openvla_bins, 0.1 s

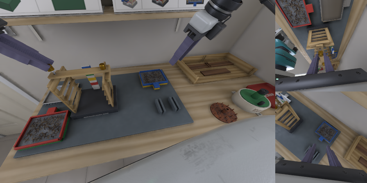R 165 -136 386, -22 42 88, 76 -49 42, 46. L -315 -94 317, 61 42 67, -19 -75 64, 21. Base. Camera 453, 0 -65 -76

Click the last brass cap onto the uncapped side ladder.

128 128 128 128 128 128 91 128 129 130 128 128 128 0 128 128 128
